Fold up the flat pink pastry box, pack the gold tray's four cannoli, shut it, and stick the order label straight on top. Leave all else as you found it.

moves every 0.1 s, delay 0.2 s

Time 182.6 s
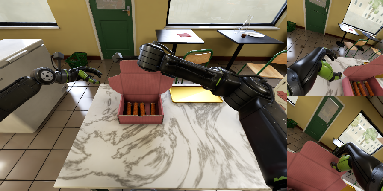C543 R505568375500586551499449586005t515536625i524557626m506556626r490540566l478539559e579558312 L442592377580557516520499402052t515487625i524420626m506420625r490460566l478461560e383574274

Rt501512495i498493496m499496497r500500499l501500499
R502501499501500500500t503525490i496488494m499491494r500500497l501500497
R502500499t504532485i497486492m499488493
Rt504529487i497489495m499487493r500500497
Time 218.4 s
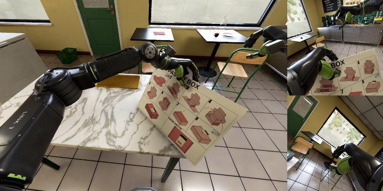C543 R606546361506576564507435576029t515525625i524568625m506569626r490540566l478539560e637554250 L552576349552580469423527442036t515479625i523428625m506428625r490460567l479461560e443557315

Lt500495500i500499500m500505500
Lt500495500m500505500
Lt500495500m500505500
Lt500495500m500505500
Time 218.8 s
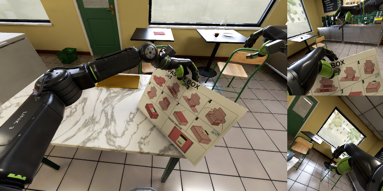C543 R606546361506576564507435576029t515525625i524568625m506569626r490540566l478539560e637554250 L552576349552580469423527442025t515471625i524429626m506435625r490460567l479461560e443557315

Lt500495500m500505500
Lt500495500m500505500
Lt500495500m500500499
Lt500495500
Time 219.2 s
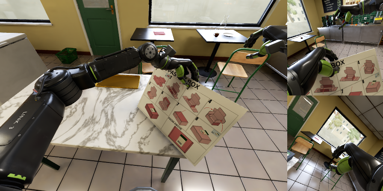C543 R606546361506576564507435576029t515525625i523568625m506569626r490540566l478539560e637554250 L552576349552580469423527442016t515465625i524429625m506440626r490460567l479461560e443557315

Lt500495500
Lt500495500
Lt501494497i500504499m500504498r500500499l500500499
Lt502486493i499509498m499509497r500500497l500500497
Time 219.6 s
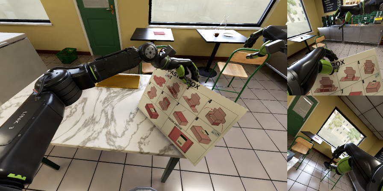C543 R606546361506576564507435576029t515525625i524568625m506569626r490540566l478539560e637554250 L552576349552580469423527442011t515460625i524429625m506439625r490460567l479461560e443557315

Lt503478488i499513497m499513495
Lt502479489i499514497m499513494r500500497
Lr500500497l500500498
Lt500481490i499513496m499513493r500500497l500500498
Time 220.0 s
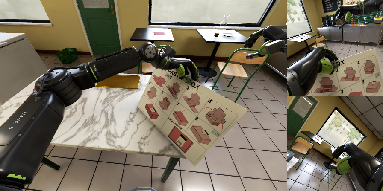C543 R606546361506576564507435576029t515525625i524568625m506569626r490540566l478539560e636554250 L552576349551580469423527442001t517453622i523432625m506441625r490460564l479460558e443557315

Lr500500497l500500498
Lt499482491r500500497l500500498
hold
Lr500500497l500500498
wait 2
L498506498t498483491r499499498l500500498
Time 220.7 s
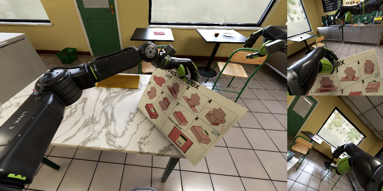C543 R606546361506576564507435576029t515525625i523568625m506569626r490540566l478539560e637554250 L552576349551580469423527442000t518452621i524432625m505442625r491460560l479459555e443556315

hold
hold
Lt497484491i498514496r500499498l500500498
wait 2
L498506498499500500500
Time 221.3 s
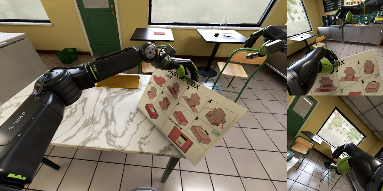C543 R606546361506576564507435576029t515525625i523568625m506569626r490540566l478539560e637554250 L552576349552580468424526441000t518451621i523431625m505441625r490459557l479459552e443557315

Lt496484492r500499499l500499499
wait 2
L491501492e490497499
Re499498499 L484497487t495485492m500514493r500499499e481493498
L481493485
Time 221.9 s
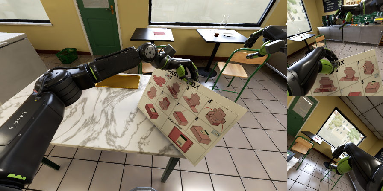C543 R606546361506576564507435576029t515525625i524568625m506569626r490540566l478539560e637553250 L551576349552579468423526441000t517451621i523432625m505441625r490457557l478458551e441556315

L480491485
L480489486
L482488487
L485484490
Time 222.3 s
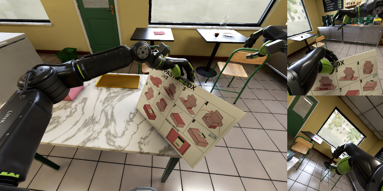C543 R606546361506576564507435576029t515525625i524568625m506569626r490540566l478539560e637553250 L544572343552579468424526441000t516452621i523434625m504442625r490457556l478458550e431552313

L489481492i500509497
L494486494
L497493496
Lt498483492m501515492
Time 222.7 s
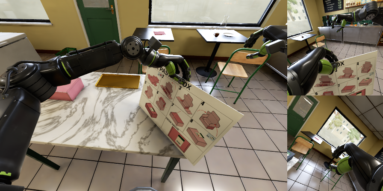C543 R606546361506576564507435576029t515525625i524568625m506569626r490540566l478539560e637553249 L539567339552579468424526441000t514452621i523437624m504442625r490457556l478458550e427549311

hold
L498497500
L495490500500498500500t498482491m499513493
L489484500500496500500
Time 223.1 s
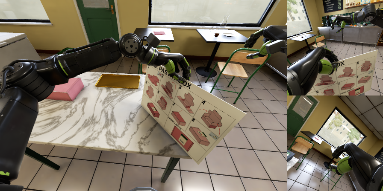C543 R606546361506576564507435576029t515525625i524568625m506569626r490540566l478539560e637553249 L538566338552579467423526441000t515453622i523437624m507443625r490457556l478458550e426549311

L479486500501493499500e480485491
L471492500501490500500
L466496500500488500500
L464498499500487500500
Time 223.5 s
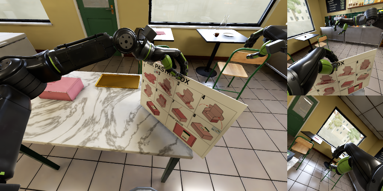C543 R606546361506576564507435576029t515525625i524568625m506569626r490540566l478539560e637553249 L532561339554579472429526435000t515453622i523438623m507443625r490457556l478458550e418543307

L464499500500487500500
R499500499 L465498500500487500500
R495502500501500500500 L465498500500487500500e472490477
R490505502502499500500 L465498500501487500500e473491476
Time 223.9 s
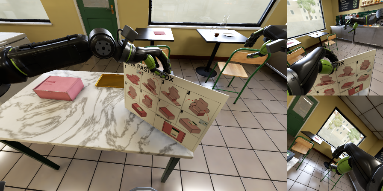C543 R606546361506576564507435576029t515525625i524568625m506569626r490540566l478539560e637553250 L519561340559579482441526423000t515453622i523437623m507443625r490457556l478458550e407540300

R483509505503499500500 L464498500501487500500i499506499m498514492e475494476
R477513508504499500500 L464499500500487500500
R470519511505498500500 L464499500500487500500
R465522513505498500500 L465498500500487500500t499481491i499507498m499515492
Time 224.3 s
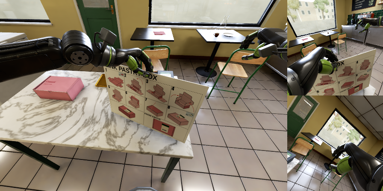C543 R601550363505574567506433574029t515525625i524568625m506569626r490540566l478539560e636554252 L502561341561579496460526412000t515453622i523437624m506443625r490457556l478458550e393537287

R461524514506498500500 L465498500500487500500
R459525515507498499500 L465498500500487500500
R458527515507498499500 L465498499500487500500m501516491
R459526515507498500500 L465498499500488501500
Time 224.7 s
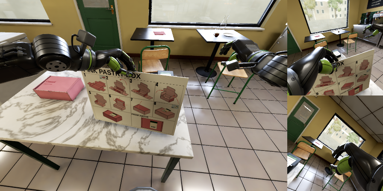C543 R585560370503568573504427568029t515525625i524568625m506569626r490540566l478539560e633558264 L487561341561579508479526406000t514453622i523437624m503443624r490457556l478458550e384539277

R459526516507497500500 L465499500500487501500e487503477
R460526516508497500500 L466499500500487500500m505516490
R460527515508498500500 L466498499501487500500
R460526515507498500500 L467498499501487500500
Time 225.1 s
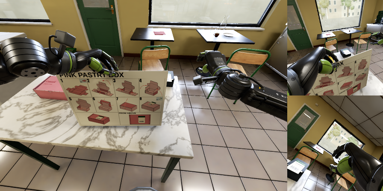C543 R569570377501561579501421561029t515525625i524568625m506569626r490540566l478539560e628565274 L473561342558579518496526403000t513453622i523437624m500445624r490457556l478458550e380541269

R460526516507498500500 L467498500500487500500
R463528516507498500500e470526523 L467498500500488501500
R470532515505498500500e472523518 L470499500500488501500
R479535515504499500500e476523511 L474501499500489500500
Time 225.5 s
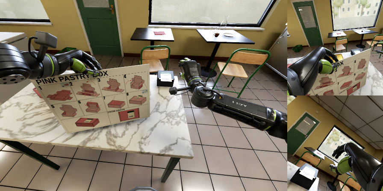C543 R549584385498551586499414551029t515525625i524568625m506569626r490540566l478539560e613580289 L456561342553579531517526405000t514453622i523437624m502445624r490457556l478458550e375546258

R490541514503499500500e479523506 L480503499500492500500t500480490i499508497
R498546514e481522503 L487506499500495501500
R502547517e480520503 L494510499500497501500
R503543518e479517505 L499511499
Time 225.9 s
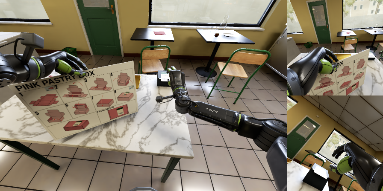C543 R541601393496547588498412547029t515525625i524568625m506569626r490540566l478539560e603590293 L445563342548579538531526408000t514453622i522437624m502445624r490457556l478458550e373549252

R502525511 L501507499
R501507502 L501501499
hold
hold
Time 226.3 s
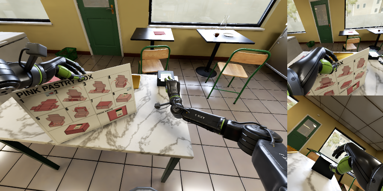C543 R541616399496547588497412547029t515525625i524568625m506569626r490540566l478539560e597595293 L444567343547579539532526409000t514453622i522437624m502445624r490457556l478458550e373550251

hold
R501499500
L502498499t499480490
hold
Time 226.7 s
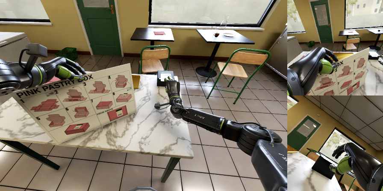C543 R541616399496547588497412547029t515525625i524568625m506569626r490540566l478539560e597595294 L444567343547579539532526409000t514453622i522437624m502445624r490457556l478458550e373550252

L502498499
hold
hold
R504502510t500506500i500496501m500494500
R507504521500499500500
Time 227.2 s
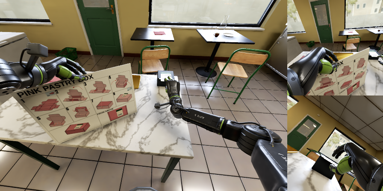C543 R541616399496547588497412547029t515525625i524568625m506569626r490540566l478539560e597595294 L444567343547579539532525409000t514453622i522437624m502445624r490457556l478458550e373550252

R507504523t500506500i500495500m500494500
R505504521500499501500t500505500i500493500m500494500
R503503519t500505500i500493500m500494500
R503501516t500505500i500494500m500494500
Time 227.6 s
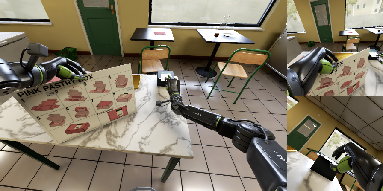C543 R543618407495547588497412547017t515531625i524564626m506562626r490540566l478539560e592595297 L444567343547579539532525409000t514453622i522437624m502445624r490457556l478458550e373550252

R502499509t500505500i500493500m500494500 Lt498480490i499509497m503515491
Rt500505500i500493500m500494500
Rt500505499i500494499m500495499 Lm501514492
Rt500502500m500498499 L501498498501500500500t494481490i499507498m497508496
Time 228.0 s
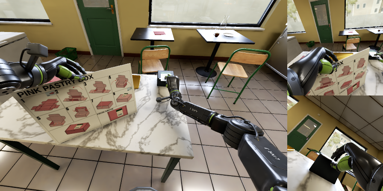C543 R544619413494547588497412547003t515537625i524555626m506555626r490540566l478539560e588594299 L444567343547579539532525409000t515454623i522437624m507444624r490457556l478458550e373550252

Rt500505498i499496498m499497498r500500499l500500499 Lt494479489m498509495
Rt500509497i498494498m499495497r500500497l501500497 Lt496480490m500513493
Rt501513496i498493498m499494497
Rt501512496m500494497r500500497l501501497 L502498499
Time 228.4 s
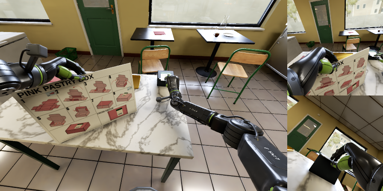C543 R544619413494547588497412547000t515538625i524553626m506553626r490540566l478539560e588594299 L444567343547579539532526409000t515453622i521437624m506443624r490457556l478458550e373550252

Rr500500497l501500497 Lm501515491
Ri498493497r500500497
Rt501510496r500500497l500500498 Lm500514492
Rr500500497l500500498 Lt495481490m497511494
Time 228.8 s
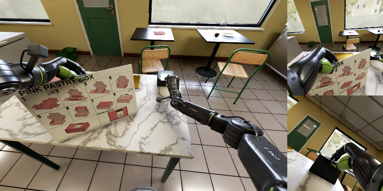C543 R544619413494547588497412547000t515540624i524552626m507553625r490540562l479539556e588594299 L444567343547579539532526409000t515453623i521437624m507443624r490457556l478458550e373550252

R501498498l500500498
R501491495r500501498l500501498 Lm498512493
R500481490
R500472484e520489496 Lt496481490m499514492
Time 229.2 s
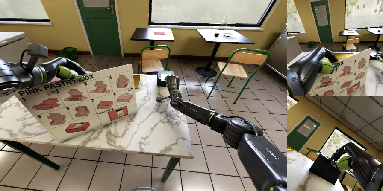C543 R544619413495547588497412547000t515540624i524553626m507553625r491540558l479539553e589594299 L444567343547579539532526409000t515453623i521437624m506443624r490457556l478458550e373550252

R500466482r499501499l500501499e522485496
R500464482e521485496
R500463481
R503461479r500501499l500501499
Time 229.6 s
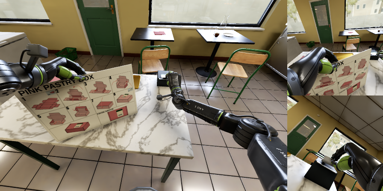C543 R544607407495547588497412547000t515541624i523552626m507552625r490541557l478541552e598589297 L444567343547579539532526409000t514453622i521437624m506443624r490457556l478458550e373550252

R505461476
R508461474e523481490
R511460472e524477489
R513460471
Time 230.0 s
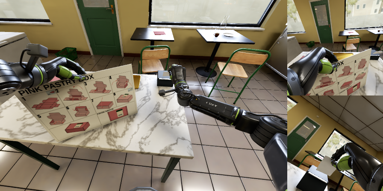C543 R545590397494547588498412547000t515541624i523552626m507552625r490542556l478542551e608581293 L444567343547579539532526409000t514453622i521437624m506443624r490457556l478458550e373550252

R513460471500500499500
R513460470
R513460470500501500500
R513460470e517478484
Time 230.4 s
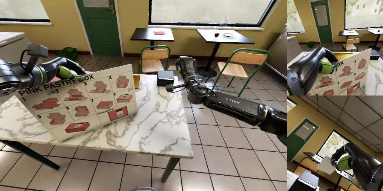C543 R550573385495547588497412547000t515541624i523552626m507552625r490542556l478542551e618572286 L444567343547579539532526409000t514453622i521437624m506443624r490457556l478458550e373550252

R513460470e516476483
R513460470e516478481
R513460470e515480480
R513461470e514481479
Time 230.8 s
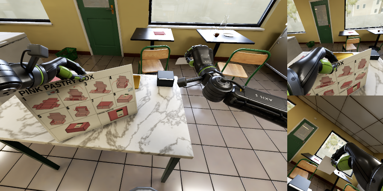C543 R556555372496547588498412547000t515541624i523552626m507552625r490542556l478542551e626563278 L444567343547579539532526409000t514453622i521437624m506443624r490457556l478458550e373550252

R512463472
R507477483
R503492494
R501498499500501500500
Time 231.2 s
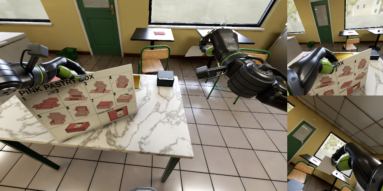C543 R561539360495547588498412547000t515541624i523552626m507552625r490542556l478542551e630556271 L444567343547579539532526409000t514453622i521437624m506443624r490457556l478458550e373550253

R500499500
hold
L500496499
L503488502
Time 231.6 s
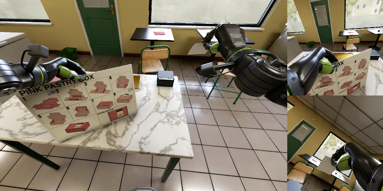C543 R561539360496547588498412547000t515541624i523552626m507552625r490542556l478542551e630556271 L444567343547579539532526409000t514453622i521437624m506443624r490457556l478458550e373550252

L509480506500501500500
L525484505500502500500
L541491503500503500500
L550496501500504500500e518479537
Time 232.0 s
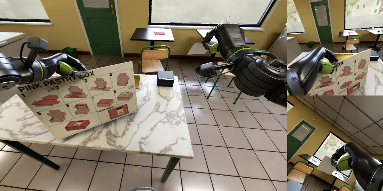C543 R561539360496547588498412547000t515541624i523552626m507552625r490542556l478542551e630556271 L447562345548579539532526409000t514453622i521437624m506443624r490457556l478458550e375546259

L551497501501504500500e523478538
L550496500501504500500e525481537
L547498500500504500500i501507498m500515491e527485536
L536502500500504500500e522491527
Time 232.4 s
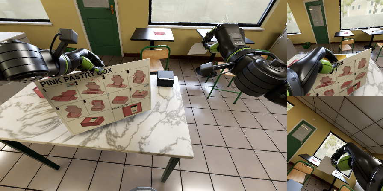C543 R561539360496547588498412547000t515541624i523552626m507552625r490542556l478542551e630556271 L469560346550579536526526407000t514453622i521437624m506443624r490457556l478458550e384537275

L524506499t495481490m498514492e515496518
L512510499501501500500t494481490i499505498m495512493
L503512500
L497510509t496481490m498515491
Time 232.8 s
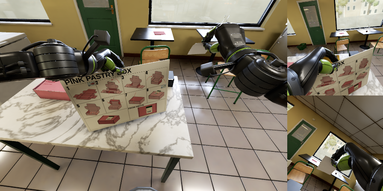C543 R561539359496547588498412547000t515541624i523552626m507552625r490542556l478542551e630556271 L483563347551579533522526406000t515454623i523438624m508443624r490457556l478458550e391535284

L494507518
L494505523
L494505523
L495506522t497482491i500508498m501516491e503502504
